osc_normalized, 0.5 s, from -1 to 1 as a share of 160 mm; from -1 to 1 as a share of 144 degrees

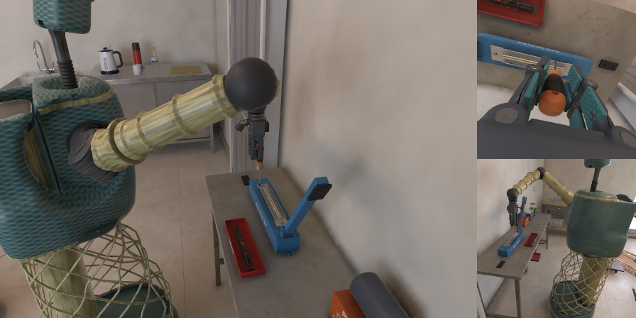R 641 -179 288, 1 1 -100, 35 94 1, 31. Base. Camera 16 -1159 884, 43 77 -47, 87 -49 0

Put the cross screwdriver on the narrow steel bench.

[-0.168, -0.448, -0.085, -0.082, 0.115, 0.109, 1.00, 0.002, 0.000, 0.000]
